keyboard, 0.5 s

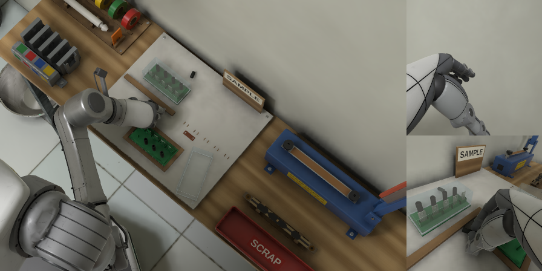R -128 1659 628, 10 92 39, 97 0 -24, 0, tips 18 42 123, 19 62 124, 7 47 80, -11 43 71. L -310 966 661, 96 28 -7, -17 33 -93, 104, tips 9 10 133, 25 -112 135, 7 -113 135, -11 -113 131. Camera 1665, 1 95 32, 100 -1 0

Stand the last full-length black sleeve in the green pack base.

R> d1 r19 thumb 1 3 -2 index 0 -2 -2 middle 0 0 -6 ring 0 0 -5
